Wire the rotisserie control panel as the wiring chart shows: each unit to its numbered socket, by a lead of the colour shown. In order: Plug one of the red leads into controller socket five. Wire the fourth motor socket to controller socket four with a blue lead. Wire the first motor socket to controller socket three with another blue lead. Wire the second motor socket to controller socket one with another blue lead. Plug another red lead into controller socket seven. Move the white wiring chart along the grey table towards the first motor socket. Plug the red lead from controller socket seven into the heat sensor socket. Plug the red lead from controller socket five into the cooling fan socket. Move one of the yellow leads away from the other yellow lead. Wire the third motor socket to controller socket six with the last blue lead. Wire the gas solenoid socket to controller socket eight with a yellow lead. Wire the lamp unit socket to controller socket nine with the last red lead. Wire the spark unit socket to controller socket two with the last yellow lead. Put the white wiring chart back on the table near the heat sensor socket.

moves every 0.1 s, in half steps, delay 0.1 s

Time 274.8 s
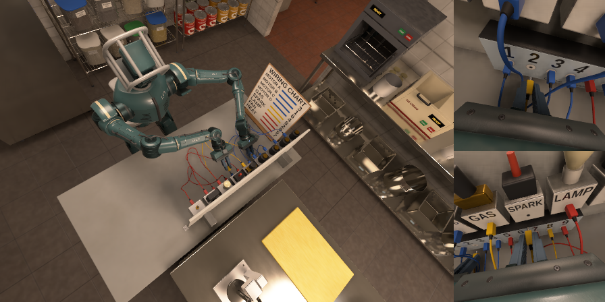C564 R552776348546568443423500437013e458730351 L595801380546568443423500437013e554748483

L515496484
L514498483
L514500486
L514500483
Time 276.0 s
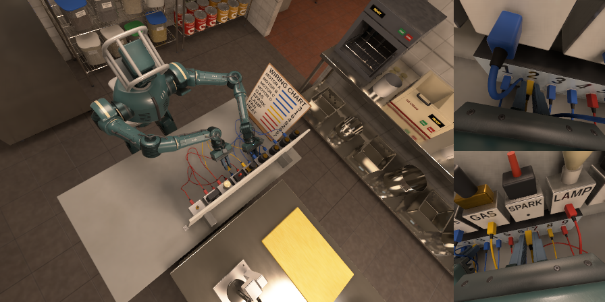C564 R552776348546568443423500437013e458730351 L600800375546570444423500437013e554747476

L499500501
hold
hold
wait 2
L499500501
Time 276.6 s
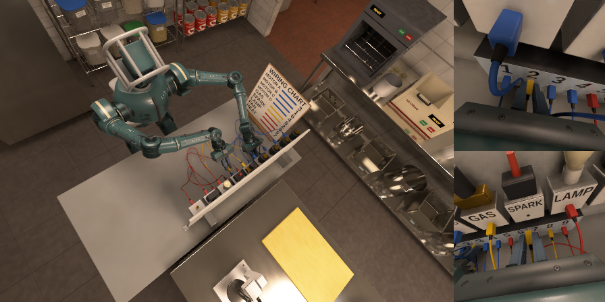C564 R552776348546568443423500437013e458730351 L600800375546568443423500437013e554748477

L497500503
hold
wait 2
L497500503500500500511
hold
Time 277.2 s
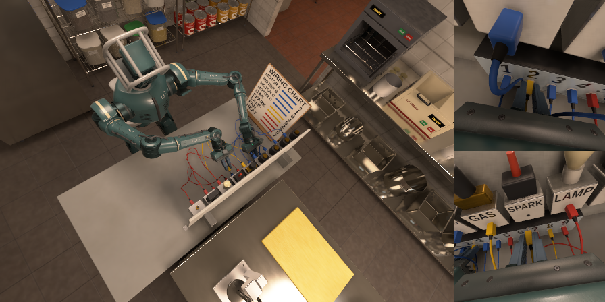C564 R553776348546568443423500437013e458730351 L600800375547568443423500437013e554748478

hold
hold
L492498511
L475494531
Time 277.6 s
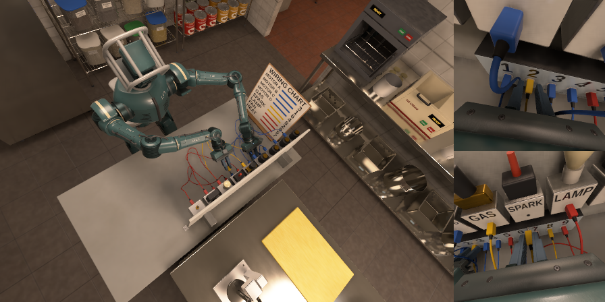C564 R552776348546568443423500437013e458730351 L599800376547568443423500437024e554748478

L461490549e491494555
L453486557e487492562
L448478562
L446468564
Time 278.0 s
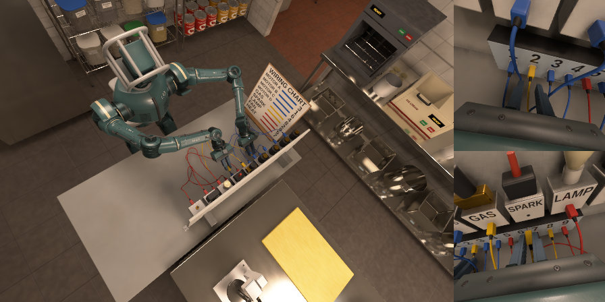C564 R552776348546568443423500437013e458729351 L592798385547568443423500437024e552747489

L444458566
L444454566
L450458560501500501500
L458468549
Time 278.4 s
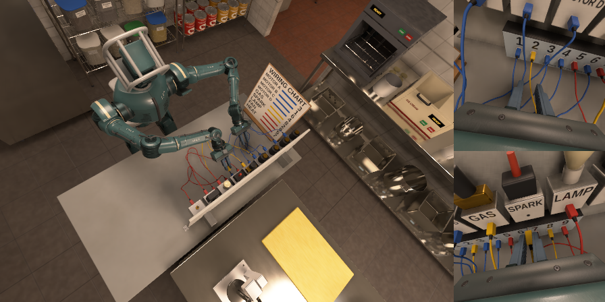C564 R552776348546568443423500437013e458730351 L580790399547568443423500437024e546747505

L474478530
L487490513
hold
hold
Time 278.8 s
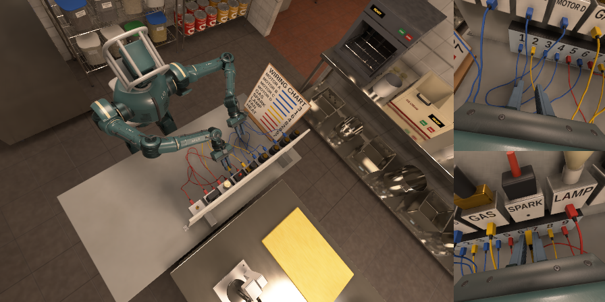C564 R552776348546568443423500437013e458730351 L574785406546568444423500437024e542748512

hold
hold
hold
L501500499
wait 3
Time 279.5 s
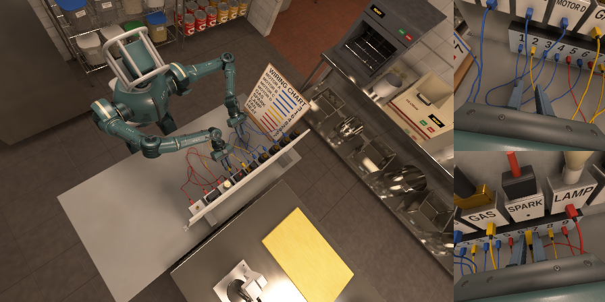C564 R552776348546568443423500437013e458730351 L574785406546568444423500437024e543748512

R504492487
R508486474
R512488470
R514494474
